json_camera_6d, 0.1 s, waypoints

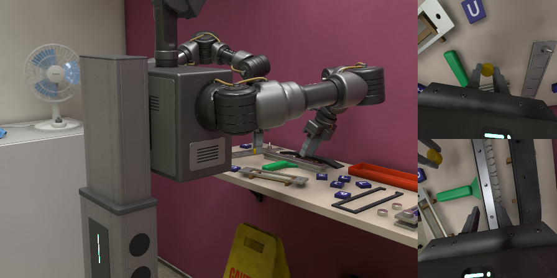R 336 45 1652, -34 82 45, 75 -6 66, 36. L 170 36 1695, 0 97 22, -22 -22 95, 26. Base. Camera 468, 0 -98 -22
{"right": {"position": [0.336, 0.045, 1.652], "rotation": [-0.569, -0.565, 0.598, 0.749, -0.056, 0.660], "gripper": 0.036}, "left": {"position": [0.170, 0.036, 1.695], "rotation": [-0.975, 0.052, -0.217, -0.223, -0.217, 0.950], "gripper": 0.026}, "base": [0.000, 0.000, 0.000]}

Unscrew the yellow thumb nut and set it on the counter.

{"right": {"position": [0.327, 0.041, 1.663], "rotation": [-0.595, -0.475, 0.648, 0.748, -0.034, 0.663], "gripper": 0.036}, "left": {"position": [0.156, 0.048, 1.698], "rotation": [-0.969, 0.052, -0.243, -0.248, -0.216, 0.944], "gripper": 0.020}, "base": [0.000, 0.000, 0.001]}
